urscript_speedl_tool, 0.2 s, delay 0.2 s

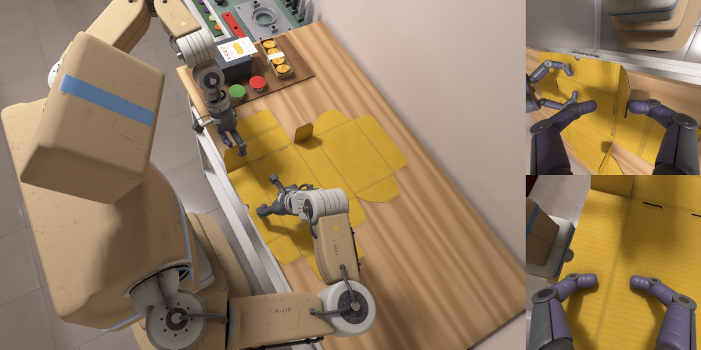R 79 933 380, -32 87 38, 76 -1 65, 43, tips 0 -30 130, 0 30 130. L -25 870 502, 29 87 -39, -52 49 70, 41, tips 0 27 126, 0 -30 131. Base. Camera 936, 5 90 44, 100 -6 0

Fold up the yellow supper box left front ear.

speedl(in_tool([-0.002, 0.002, 0.000, 0.00, 0.00, 0.00]), a=5) # right
rq_move(166) # right
set_thumb([0.000, 0.000, 0.000]) # right
set_index([0.000, 0.000, 0.000]) # right
speedl(in_tool([0.016, -0.098, 0.092, 0.37, 0.03, -0.02]), a=5) # left
rq_move(178) # left
set_thumb([0.000, 0.011, 0.014]) # left
set_index([0.000, 0.000, 0.000]) # left
set_base([0.000, 0.000, 0.00])
